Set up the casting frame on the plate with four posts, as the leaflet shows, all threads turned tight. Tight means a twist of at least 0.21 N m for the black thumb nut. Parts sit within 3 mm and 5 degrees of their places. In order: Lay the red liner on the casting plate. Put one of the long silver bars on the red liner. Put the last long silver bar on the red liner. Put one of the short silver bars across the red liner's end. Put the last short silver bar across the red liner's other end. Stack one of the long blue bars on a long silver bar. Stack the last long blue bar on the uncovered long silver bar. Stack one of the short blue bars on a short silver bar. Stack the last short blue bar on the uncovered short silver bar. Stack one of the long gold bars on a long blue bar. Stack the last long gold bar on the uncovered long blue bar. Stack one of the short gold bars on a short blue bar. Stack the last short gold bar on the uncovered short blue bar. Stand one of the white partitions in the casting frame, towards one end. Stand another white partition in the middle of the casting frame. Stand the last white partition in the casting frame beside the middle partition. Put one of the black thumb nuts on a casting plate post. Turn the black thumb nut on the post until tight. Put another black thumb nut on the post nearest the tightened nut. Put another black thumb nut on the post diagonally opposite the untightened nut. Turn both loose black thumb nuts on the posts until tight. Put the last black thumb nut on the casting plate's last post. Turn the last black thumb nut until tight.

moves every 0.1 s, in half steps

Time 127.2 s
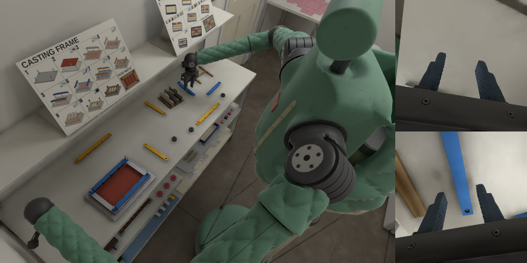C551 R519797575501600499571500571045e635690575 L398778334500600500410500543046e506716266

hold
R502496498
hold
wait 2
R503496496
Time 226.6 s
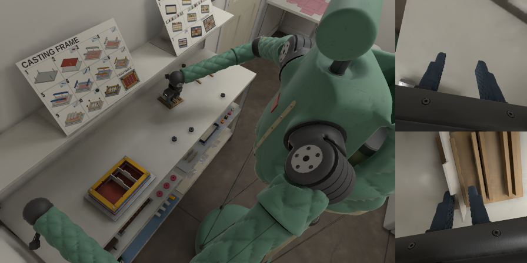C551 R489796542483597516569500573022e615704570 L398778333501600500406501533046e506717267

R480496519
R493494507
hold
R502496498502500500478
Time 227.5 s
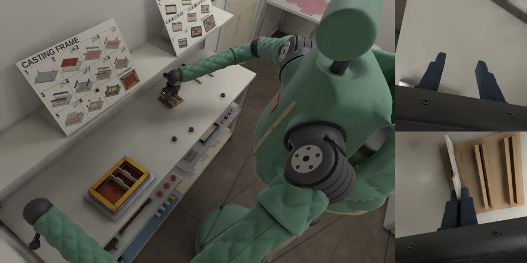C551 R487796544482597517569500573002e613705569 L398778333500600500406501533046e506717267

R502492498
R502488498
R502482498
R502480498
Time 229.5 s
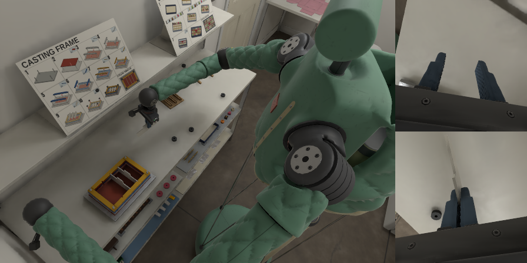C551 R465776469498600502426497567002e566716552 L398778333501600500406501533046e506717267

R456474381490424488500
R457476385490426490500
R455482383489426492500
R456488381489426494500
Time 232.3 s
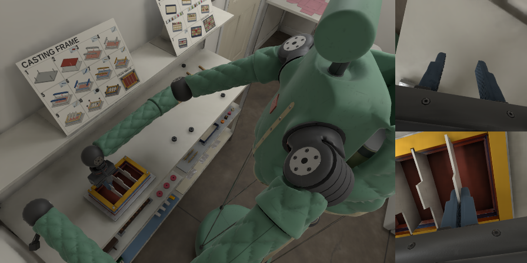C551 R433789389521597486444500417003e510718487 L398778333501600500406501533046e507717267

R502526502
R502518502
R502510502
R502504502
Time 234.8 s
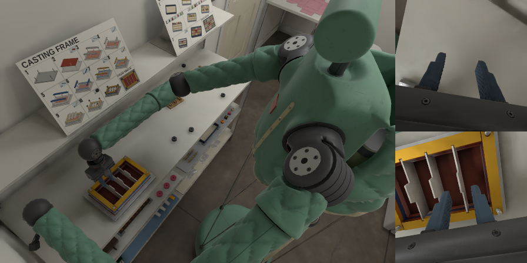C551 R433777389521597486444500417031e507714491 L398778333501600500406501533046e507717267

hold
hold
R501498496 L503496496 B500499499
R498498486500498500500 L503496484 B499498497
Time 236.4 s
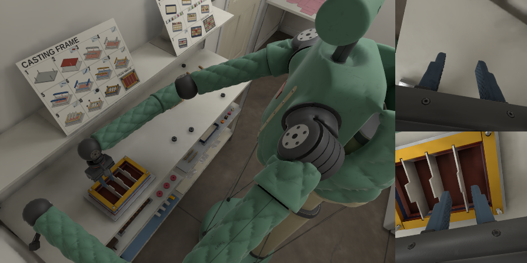C551 R433777389521597487444501417031e514710483 L398778333501600500406500533046e509710272

R497496471500498502500 L504496466 B499493492
R499496484 L501496482500498500500 B499496495
R501496494 L501496494
hold
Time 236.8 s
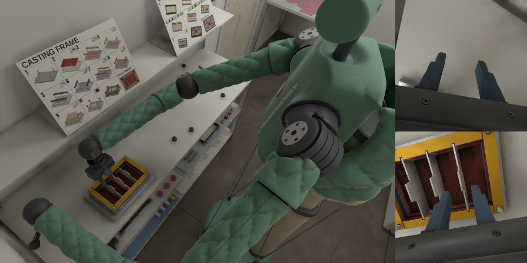C551 R433777390520597486444500417031e515709483 L397779333501600500406501534046e509709274

hold
hold
hold
R512496510 L510494512500496500500
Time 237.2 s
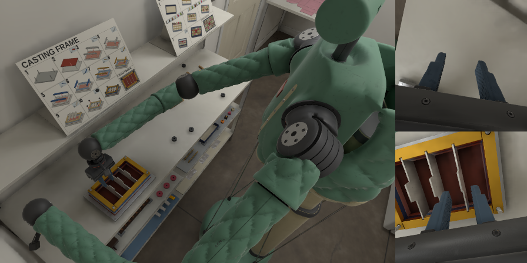C551 R433777390520597487444500417031e515709483 L398778333501600500406501533046e509709274

R525496519502502502500 L520496524500490500500
R541496533503506505500 L533496542500480500500
R555498548505508505503 L545496559498472500500
R572500563507510505500 L560498577498462500500
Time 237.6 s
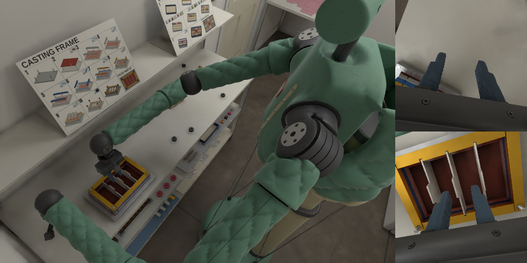C551 R442777398516598489440501420031e520713494 L405778343501600500401501517046e511711275

R587498574509512508500 L571498596500454502500
R595500582509512508500 L578498603500450502500
R597500584507512507505 L579498605498450500500
R599500584509514508500 L581500607500448500500
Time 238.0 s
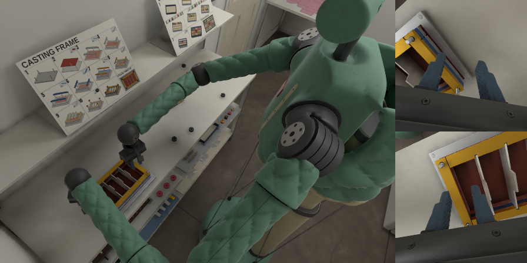C551 R460777413510599493433501425031e533718517 L420778363500600499401500484046e516721280

R597500582509514508506 L577498605500448500500
R599500584508514510500 L579500605500448500500
R599502586507514509500 L579500605498448500500
R597500584507514509500 L580500603498448500500
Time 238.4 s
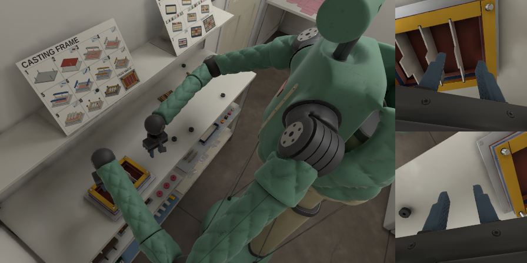C551 R481778431502600498426500433037e549720538 L436779385500600499415499447046e520733292

R599500584508514510503 L579500607500448500500
R597498584508512510500 L579500605500448502500
R599500586507512509500 L579500607500448502500
R599500586507514509500 L579502607500448500500
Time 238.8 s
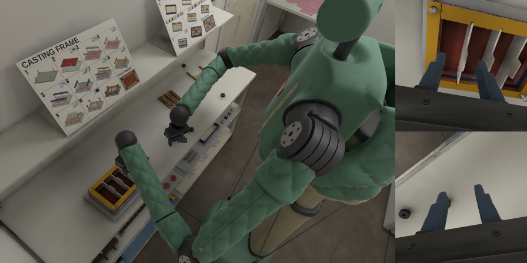C551 R504778452493600504419496442040e568719557 L455779411499600498446498416046e527747309

R597500582507514509500 L577504605500450500500
R597500584507514509500 L579510605500450502500
R599502584506514511504 L581516605500448502500
R597500582506514511500 L578520603500448502500
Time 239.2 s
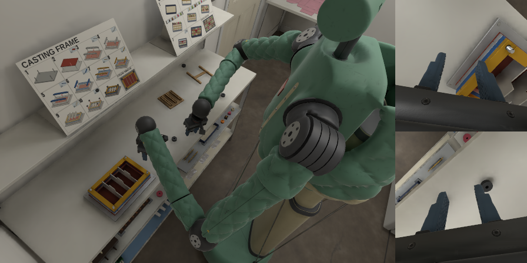C551 R525778470485598509414492450040e591714573 L472782434500600498482498402046e538758331

R597500582504512511505 L578524601502450500500
R596500580504512511500 L576530600502450500500
R591498575504512511500 L574534598502450500500
R577498562505512509500 L573534596502452502500
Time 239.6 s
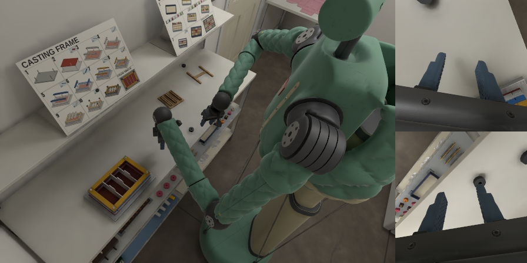C551 R545778488478597514410486458045e615703585 L488789457500600499520499402046e554766353

R562498551505510507500e568450532 L569534591502454502500
R543498534503506505500e543460522 L560528577502460500500
R527498521 L548524561502468500500
R513498506500502502500 L533516542502478500500
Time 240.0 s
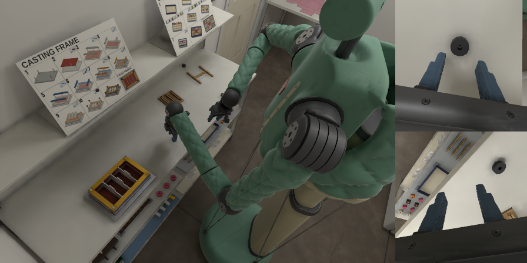C551 R553779495476596516409483462045e627695590 L500796473500600499546500411046e568768370

L520508524500486500500
L508502510
L504498501
R500498498
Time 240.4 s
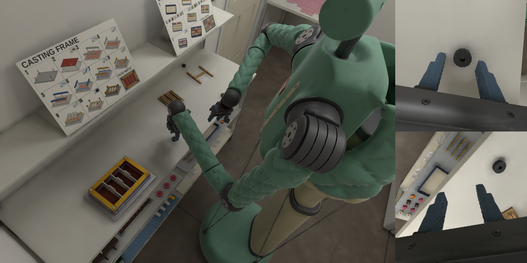C551 R553779495475596516409483462045e627695590 L502797475500600499550499413046e572768373

hold
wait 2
R501498496
R499498494
hold
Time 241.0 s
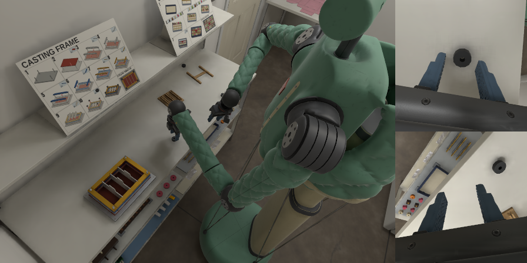C551 R553779494475596516409483462045e627695590 L502796475500600499549499413046e572768373

hold
R503498496
hold
L502498498
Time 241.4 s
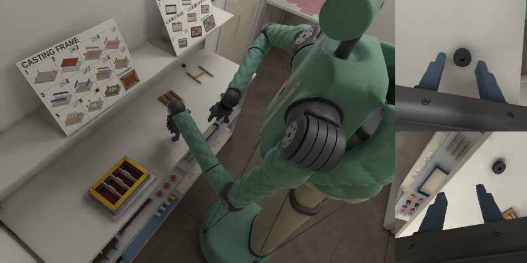C551 R553779494475596516409483462045e627695590 L502796475500600499549499413046e572768373

L503504496502500500500
L503510496
L501516496
L501520496
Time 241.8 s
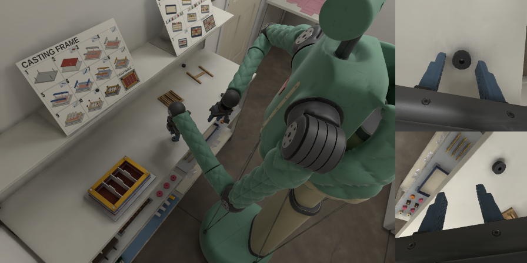C551 R553779494475596516409483462045e627695590 L502799475500600500549500413046e572768372

L503518496
L502510498
hold
hold
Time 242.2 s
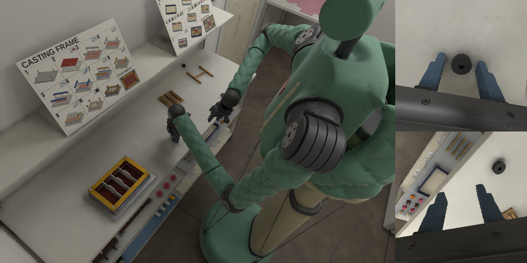C551 R553779494475596516409483462045e627695590 L502802475500600500549500413046e573769372

L501498496502500500460
L501498496500500500460
L502498498500500500460
L502496498500500500490
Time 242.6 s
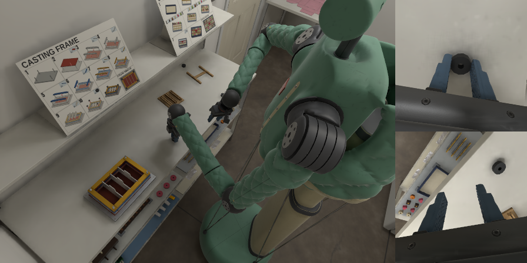C551 R553779494475596516409483462045e627695590 L502802475500600500549500413029e573769372

L502498498500500500490
L500498498500500500490
hold
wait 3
L502492498
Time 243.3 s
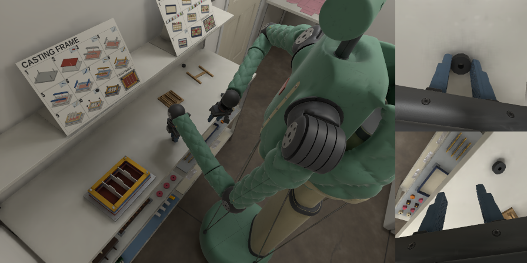C551 R553779494475596516409483462045e627695590 L502802475500600500549500413029e573769372

L501486496
L493478491500496500500e487498504
L485472481500490500500e486498502
L469462466500482500500
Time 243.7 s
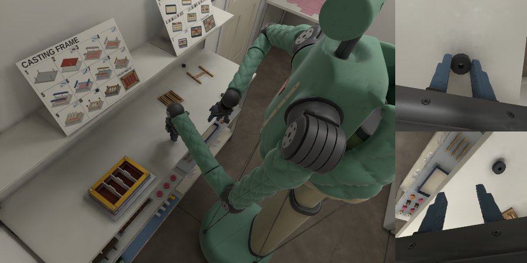C551 R553779494475596516409483462045e627695590 L500798473500600500552500415029e572769371

L454458451500474500500
L438458434500466500500
L428460425498460502500
L421460417498456502500e475496502
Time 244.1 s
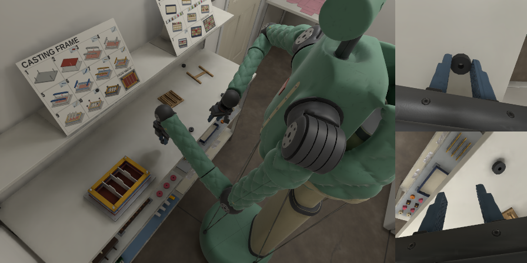C551 R553779494475596516409483462045e627695590 L485789458500600500575500433029e571769371

L415460414498452502500e471494503
L417464415498454500500e468494507
L414464412500452502500e466492508
L414470410500452502500e464492508
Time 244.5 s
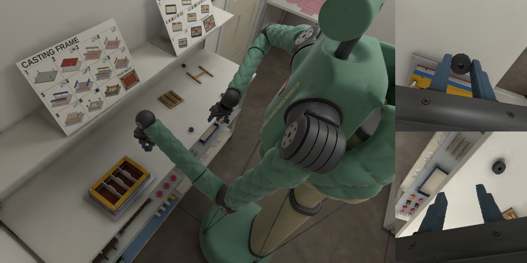C551 R553779494475596516409483462045e627695590 L469782442500600500592500460029e565768371

L416474410498452502500e460488509
L416480412498452502500e456488509
L414486412500452502500e454486508
L412492410500450502500e450484510
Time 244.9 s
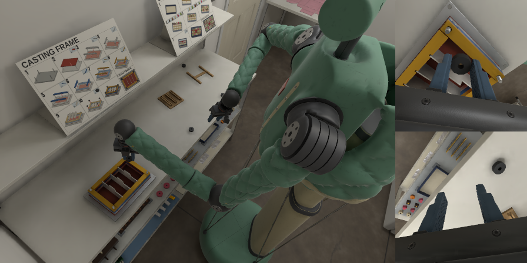C551 R553779494475596516409483462045e627695590 L447778420500600499600500500029e558766372

L412496410500450500500e448482509
L412500410500452500500e444482507
L414502412500452502500e442480504
L415504414500454502500e441478502
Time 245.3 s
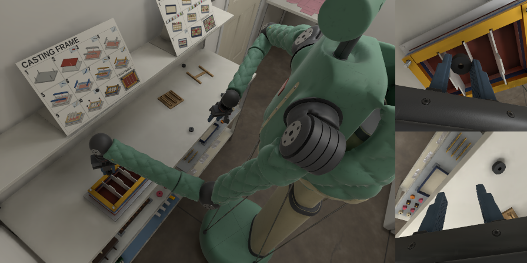C551 R553779494475596516409483462045e627695590 L428779401501600500593499537029e547762373

L419506417500456502500e441474502
L431510427500462502500e447476501
L447508442500470502500e456480498
L464504461500478502500e466484498
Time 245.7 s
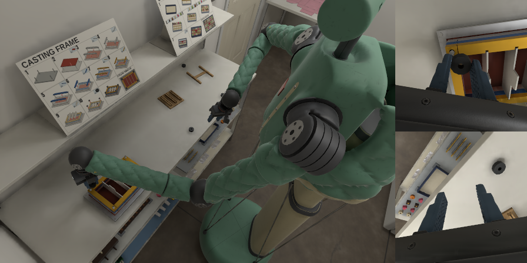C551 R553779494475596516409483462045e628695590 L414781387500600500580500560029e537758373

L478502476500486502500
L490500488
hold
L500498498
hold
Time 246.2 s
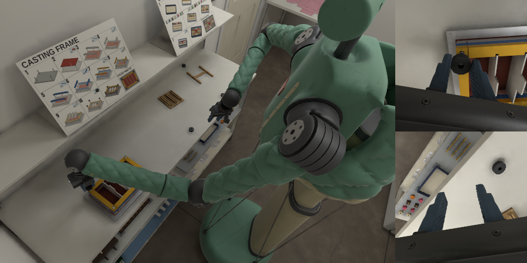C551 R553779494475596516409483462045e628695590 L412782385500600500578500563029e535757372

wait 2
L503498496
hold
L504502499
L504504499
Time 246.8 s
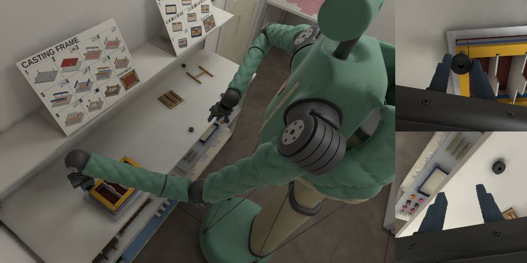C551 R553779494475596516409483462045e628695590 L412782385500600500578500563029e535757372

L502506498
L500508498
L502508498
L503508496
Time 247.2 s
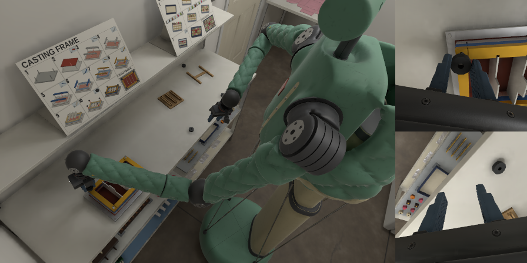C551 R553779494475596516409483462045e628695590 L412784385500600500578500563029e535757372

hold
L503508496500500498500
hold
hold
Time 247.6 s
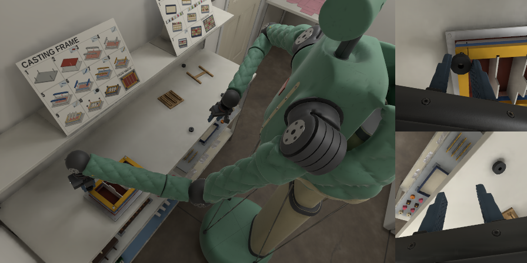C551 R553779494475596516409483462045e627695590 L412784385500600500578500563029e535757372

L500506498
L498506498
hold
L499506494
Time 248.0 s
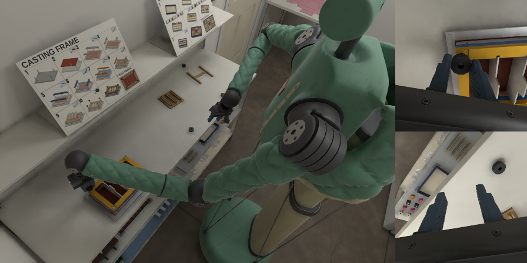C551 R553779494475596516409483462045e627695590 L412784385501600500578499563029e534757372

L501506494
L503506492
L507506493
L509506495
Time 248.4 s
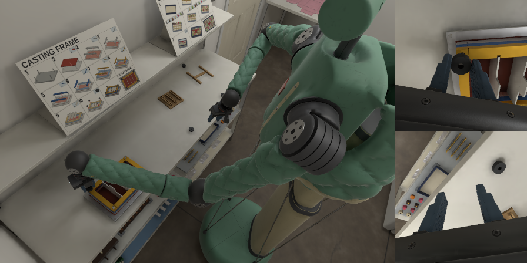C551 R553779494475596516409483462045e627695590 L412784385500600501578500563029e535757372

L509506497
L508506499
L508506501
L506506503
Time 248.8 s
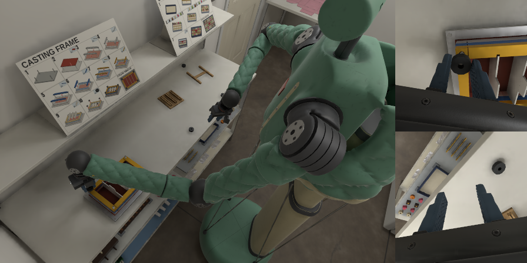C551 R553779494475596516409483462045e627695590 L413784385499600500578501563029e536757372

L504506503
L500506502
L498506502
hold
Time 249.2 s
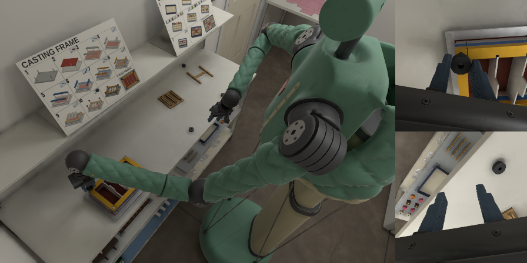C551 R553779494475596516409483462045e627695590 L413784385500600500578500563029e535757373

L498506498
L499504494
L503496494
L505496495
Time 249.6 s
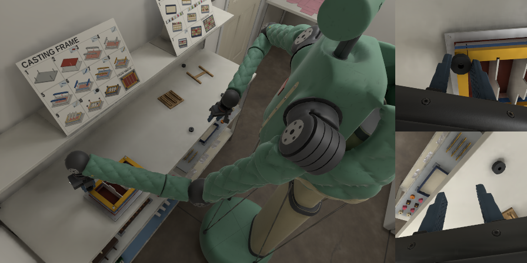C551 R553779494475596516409483462045e628695590 L412785385500600500578500563029e535757373

hold
hold
hold
hold
Le494492525
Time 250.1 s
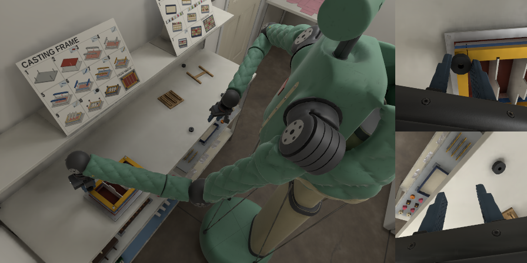C551 R553779494475596516409483462045e628695590 L412785385500600500578500563029e535757373

hold
Le493494519
L503498494
hold
